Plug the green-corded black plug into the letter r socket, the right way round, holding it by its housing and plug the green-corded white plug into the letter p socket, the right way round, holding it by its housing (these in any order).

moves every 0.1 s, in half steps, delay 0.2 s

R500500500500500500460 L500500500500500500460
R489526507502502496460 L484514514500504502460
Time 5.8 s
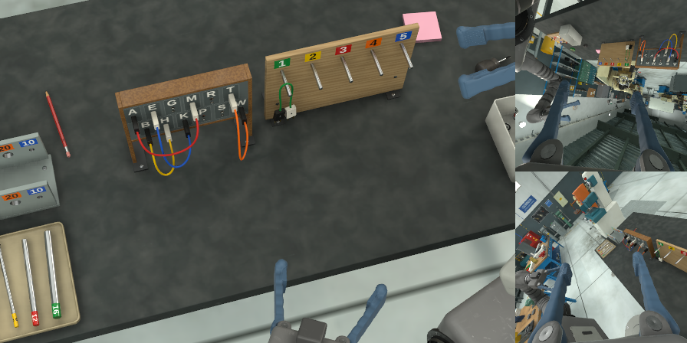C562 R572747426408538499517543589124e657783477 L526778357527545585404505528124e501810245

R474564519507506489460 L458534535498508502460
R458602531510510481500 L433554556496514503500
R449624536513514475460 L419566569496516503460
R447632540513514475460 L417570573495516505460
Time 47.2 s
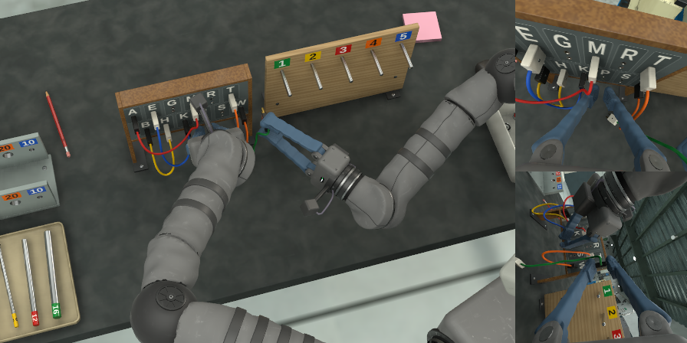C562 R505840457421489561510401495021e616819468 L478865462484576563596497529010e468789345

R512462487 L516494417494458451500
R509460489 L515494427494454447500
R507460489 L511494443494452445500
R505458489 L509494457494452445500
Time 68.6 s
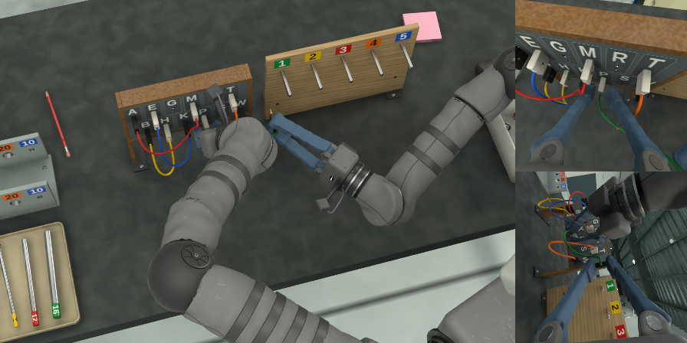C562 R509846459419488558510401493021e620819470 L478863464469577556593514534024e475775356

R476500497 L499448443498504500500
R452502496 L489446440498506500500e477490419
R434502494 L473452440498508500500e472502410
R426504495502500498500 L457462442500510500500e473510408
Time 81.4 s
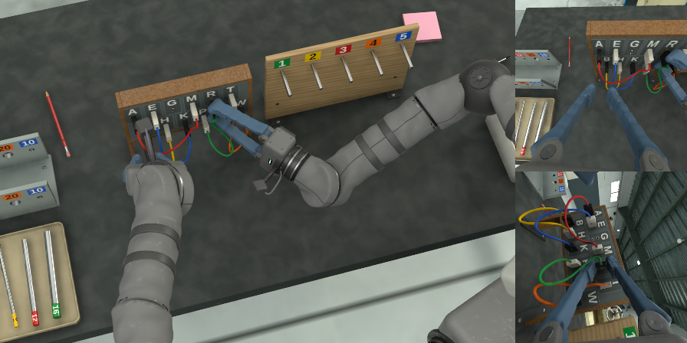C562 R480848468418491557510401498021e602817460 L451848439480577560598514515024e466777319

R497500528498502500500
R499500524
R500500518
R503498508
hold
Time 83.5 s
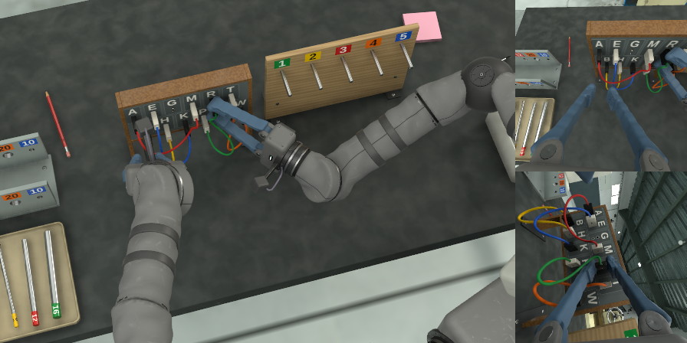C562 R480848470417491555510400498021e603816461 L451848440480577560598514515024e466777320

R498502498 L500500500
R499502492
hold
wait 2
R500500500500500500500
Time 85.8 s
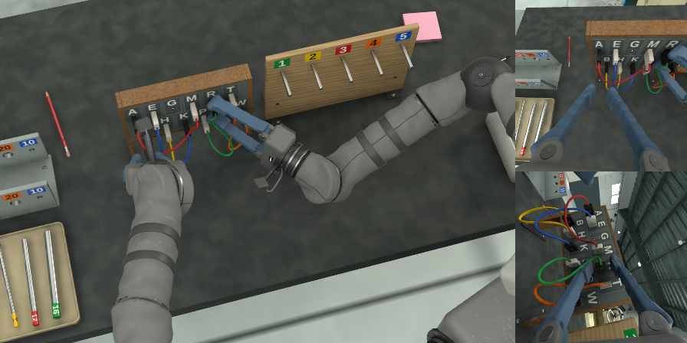C562 R481848467417491555510400498036e603817461 L451848440480577560598514515024e466777319

R547492425
R554488420
R562482417500500502500
R565478415e516526504
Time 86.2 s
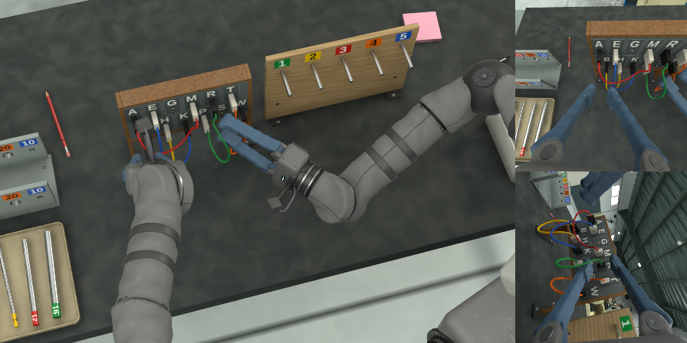C562 R487848456417491555510400498036e606820462 L451848440480577560598514515024e466777319

R560480423
R550480435
R533486458
hold
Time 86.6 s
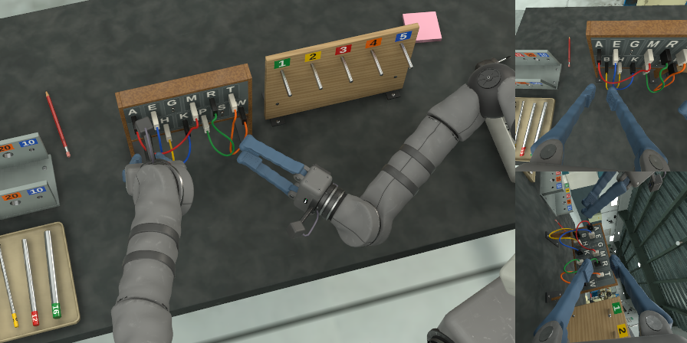C562 R498844442417491554510401499036e608824463 L451848440480577560598514515024e466777319

hold
hold
R500500500500500500500
hold
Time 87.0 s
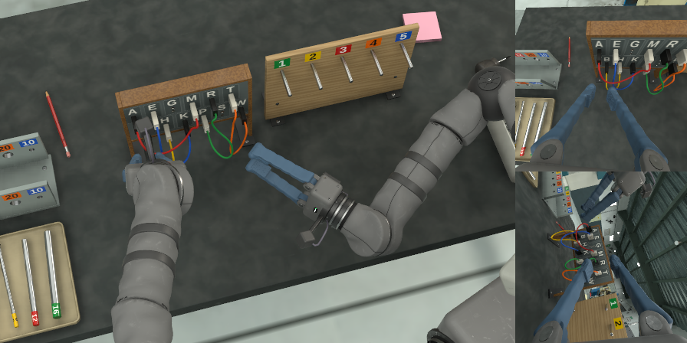C562 R499843441417490555510401498036e609826463 L451848440480577560598514515024e466777319

hold
hold
hold
hold
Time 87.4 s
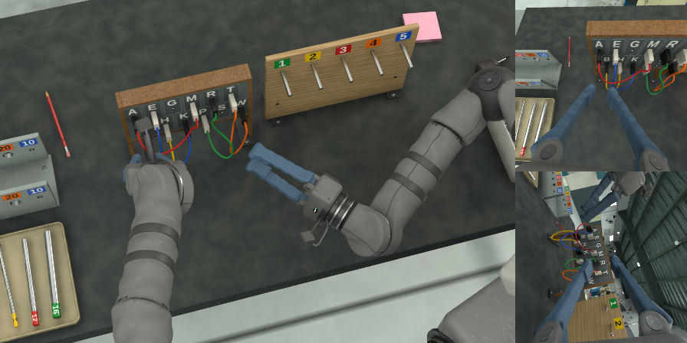C562 R499844441417491555510401499036e609826463 L451848440480577560598514515024e466777319

hold
hold
hold
hold
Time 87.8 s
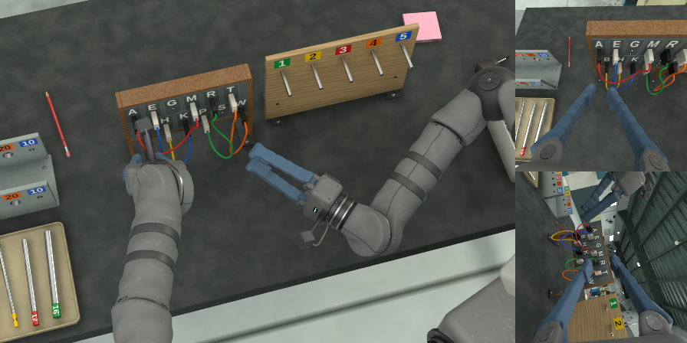C562 R499844441417491555510401499036e609826463 L451848440480577560598514515024e466777319

done
